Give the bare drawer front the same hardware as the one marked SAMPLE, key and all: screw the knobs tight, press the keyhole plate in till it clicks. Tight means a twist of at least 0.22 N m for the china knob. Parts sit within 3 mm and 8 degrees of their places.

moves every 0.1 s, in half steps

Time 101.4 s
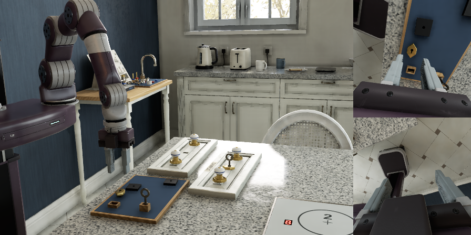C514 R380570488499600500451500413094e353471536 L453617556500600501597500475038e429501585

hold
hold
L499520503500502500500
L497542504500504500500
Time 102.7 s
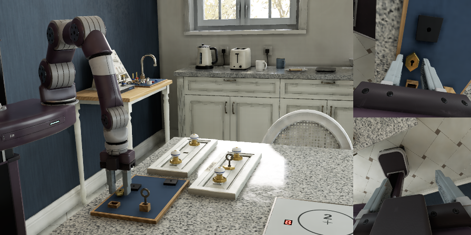C514 R380570488499600500451500413094e353471536 L452633556500600500596500473038e434513579

hold
hold
hold
L499496503
L499482503
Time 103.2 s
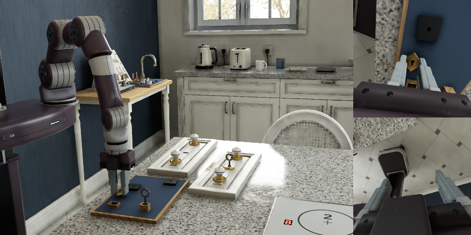C514 R380570488499600500451500413094e353471536 L452633555500600501596500473025e434513579

L499468503
L499464503
L499468503
L499480503
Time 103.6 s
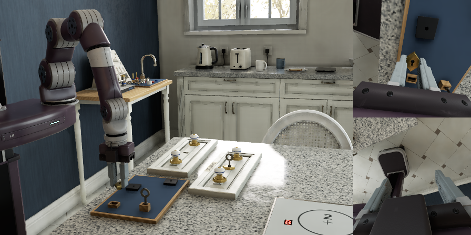C514 R380570488499600500451500413094e352471536 L452627556500600500596500473025e432508582

hold
hold
L500498500
L498494501
